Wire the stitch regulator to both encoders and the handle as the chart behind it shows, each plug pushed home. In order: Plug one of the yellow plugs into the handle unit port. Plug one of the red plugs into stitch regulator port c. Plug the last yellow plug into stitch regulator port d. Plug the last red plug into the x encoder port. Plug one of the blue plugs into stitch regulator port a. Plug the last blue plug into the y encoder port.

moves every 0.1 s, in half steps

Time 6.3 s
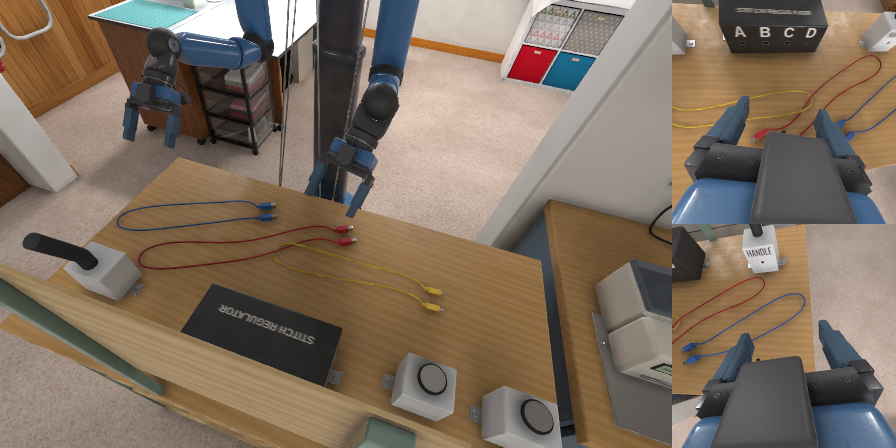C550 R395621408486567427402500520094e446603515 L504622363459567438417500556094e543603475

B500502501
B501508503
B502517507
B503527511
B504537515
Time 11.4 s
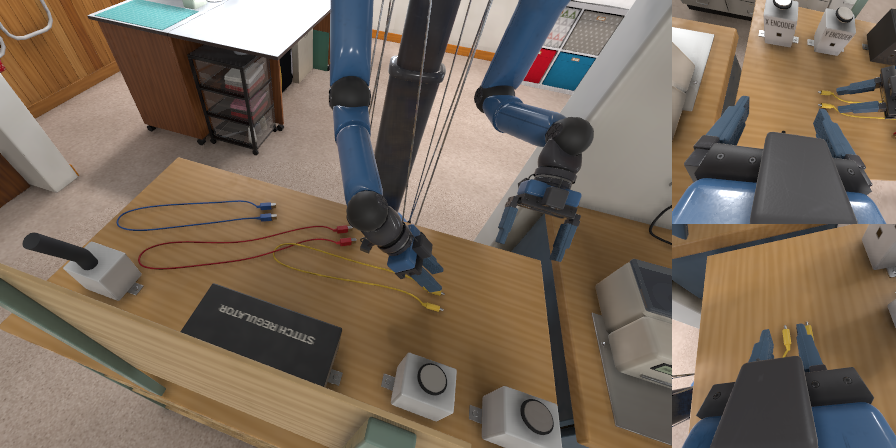C550 R564646333572566478471500404035e515594425 L603622338473567431407500536094e617603456

R509540496
R508532499
R507524497
R506516498
R503508501
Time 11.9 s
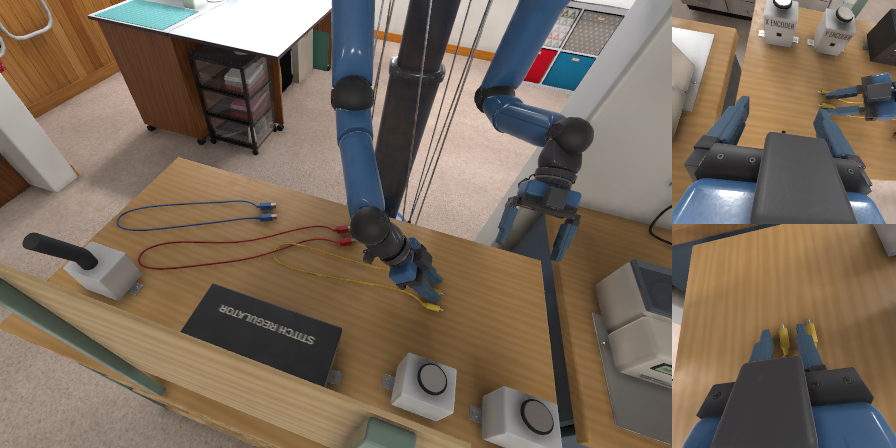C550 R566654332572566478470500405035e516592421 L603622338473567431407500536094e617603456

hold
hold
hold
R498500501501500502464
hold
hold
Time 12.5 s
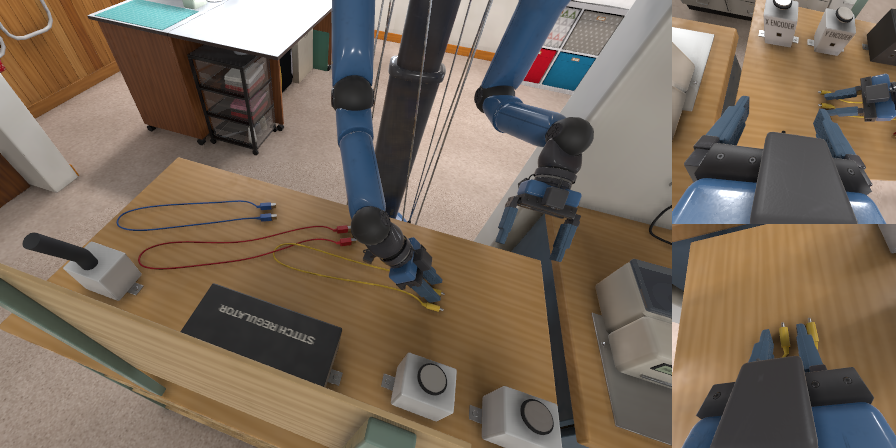C550 R566655333571566478470500405032e516592422 L603622338473567431407500536094e617603456

hold
hold
hold
R500482500 L487502505500504500500
R500452500 L466508511502512499500
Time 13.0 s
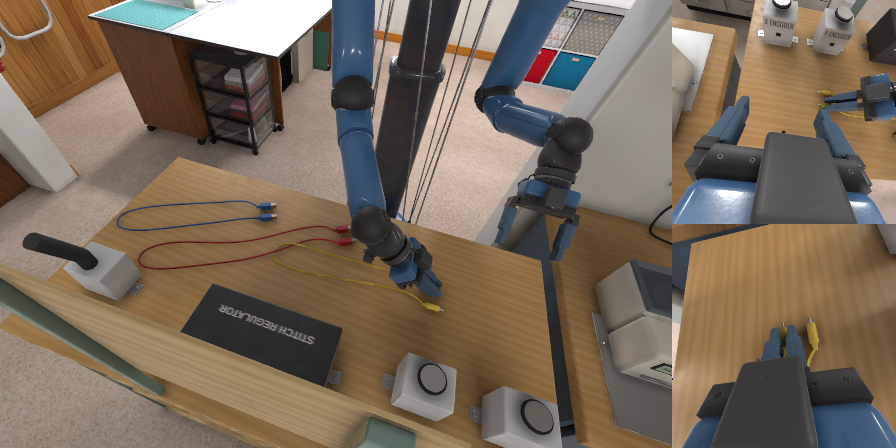C550 R566653332571566478470500405011e516592422 L602622338472567431407500537094e617603456

R480438503503506501500 L441512520505520496500
R442442510504516505500 L423516527505528496500
R406460517507526506500 L412518532505532496500
R384482521507532508500 L408518533505532496500
R376498522507536508500 L409518531503532497500
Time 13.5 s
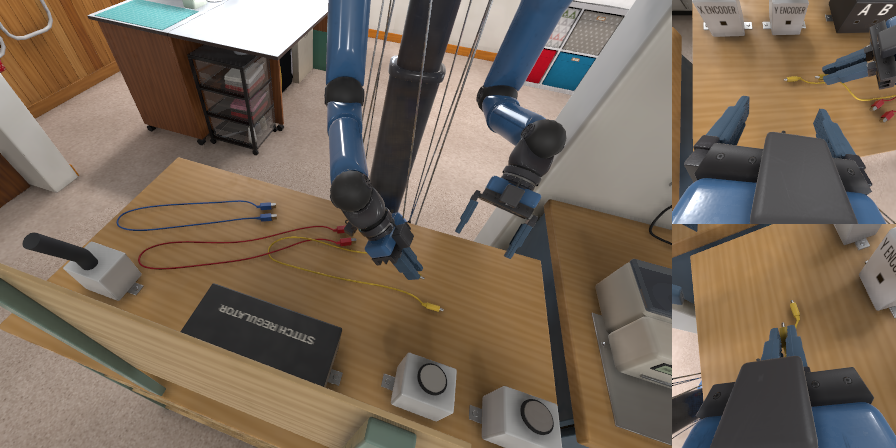C550 R548641335563571468454502411011e511598434 L581626345459571443420501559094e618603455

R375504520507536508500 L411520530504532499500
R375504520507536508500 L412520532504532499500
R373502521505538509500 L412518532502534499500
R373502521505538507500 L412518532503534501500
R374502523502538506500 L412518532501532502500
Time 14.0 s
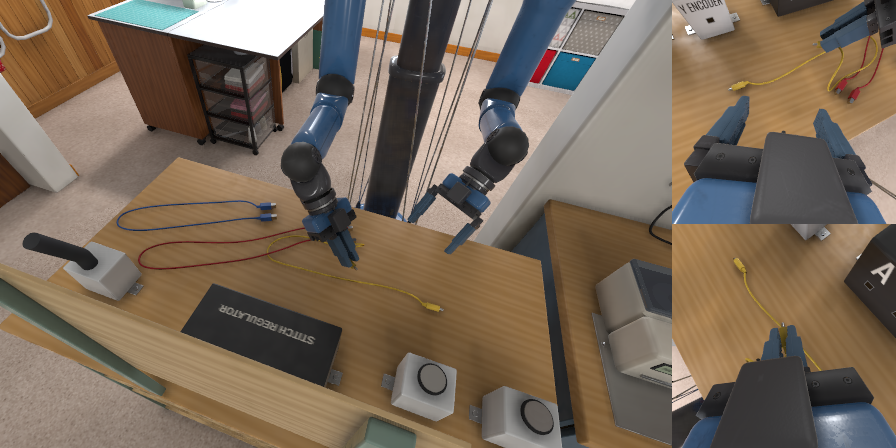C550 R514641341545577454426502433011e506601446 L556632353445573459441501581094e618604450

R372502523502538506500 L409516531501532502500
R371502522501538504500 L410516532501534502500
R371502522500538504500 L412516532500534504500
R371502522498538505500 L413518531500532506500
R374500523497538503500 L423516527498528505500
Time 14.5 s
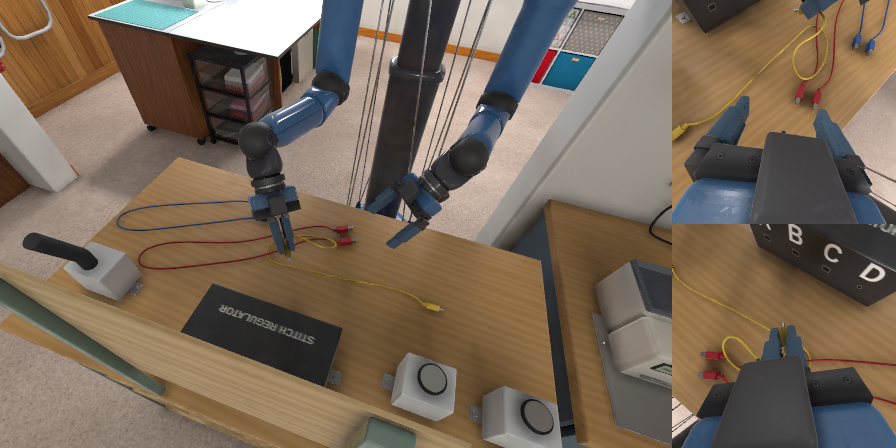C550 R479641347523578441407499462011e503602452 L531637362433571478469500595094e614603442

R372498523496540501500 L438510522498524505500
R370498524494538502500 L461506515499516503500
R369500522493538503500 L483502506
R372500523492538501500
R374498525491538499500
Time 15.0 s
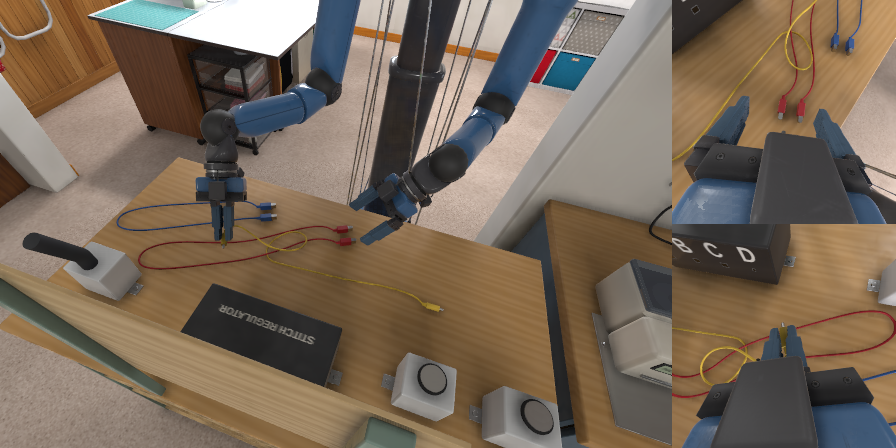C550 R444641353500574433400498497011e498602452 L522639366430570486481500598094e610603438

R372496523489538500500
R370498524487536501500
R376504518489532500500
R388512504492528501500
R407522486494520500500
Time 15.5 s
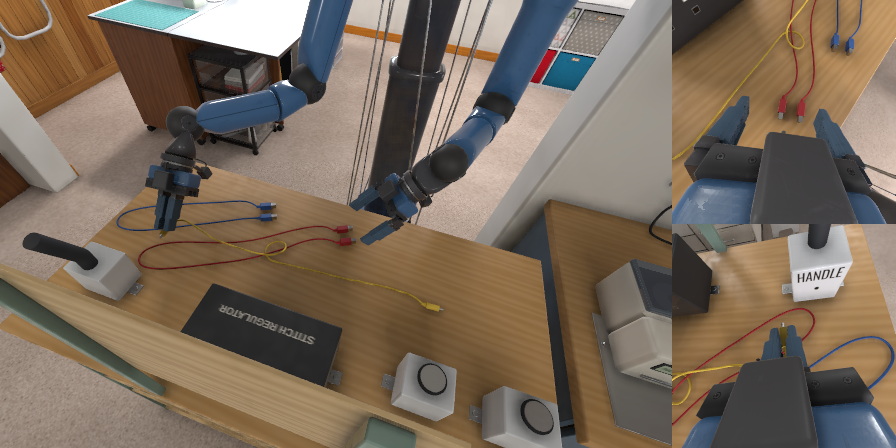C550 R411641358480567429404500527011e487599448 L522639366430570486481500598094e610603438

R429534471
R448534466
R463528471
R478518481
hold
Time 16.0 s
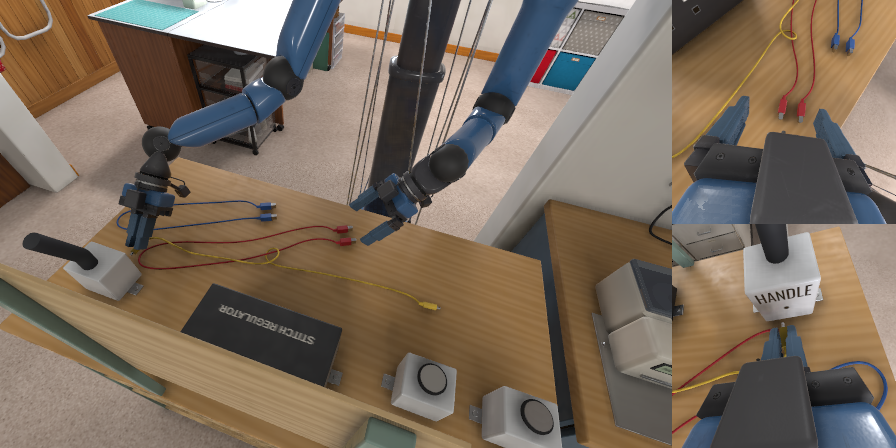C550 R398649351477566429405501531011e474591439 L522639365430570486481500598094e610603438

R500500500
hold
hold
hold
hold
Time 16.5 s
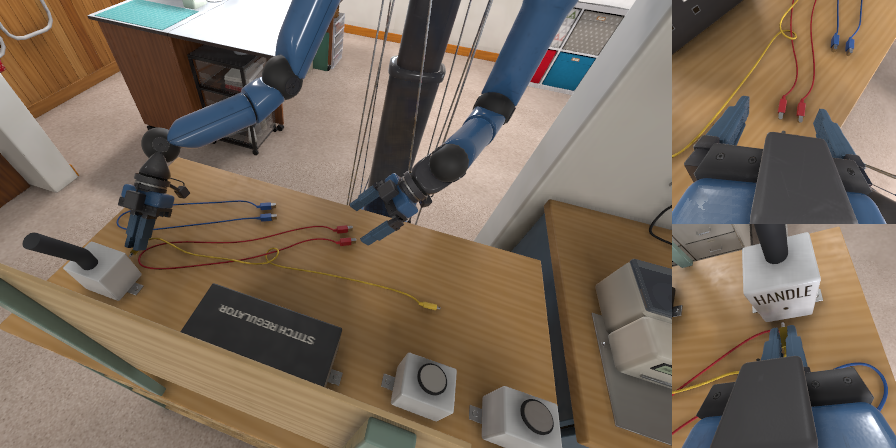C550 R398649351477566429405500531011e474591439 L522639365430570486481500598094e610603438

hold
hold
R492492497501502502500
R485484493501504502500
R486484491
R490490491
